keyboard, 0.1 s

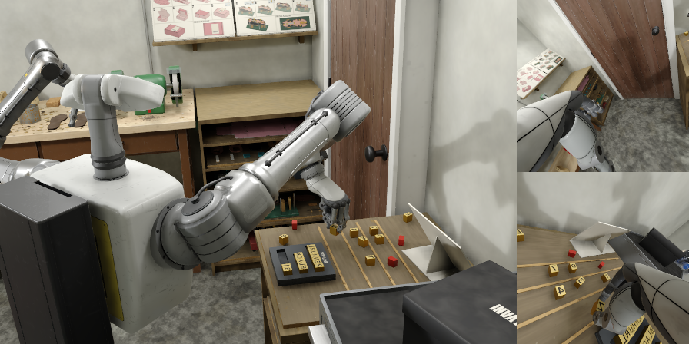R 171 744 1351, -1 100 1, 67 1 -74, 7, tips 16 34 134, 18 66 136, 7 48 73, -11 43 64. L -528 485 1617, 0 100 0, -64 0 -77, 104, tips 9 10 133, 25 -112 135, 6 -113 135, -11 -113 131. Camera 823, -2 39 92, 100 5 0

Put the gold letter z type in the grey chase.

R> a10 r3 s8 i1 e8 x7 middle 0 0 -1 ring 0 0 -2
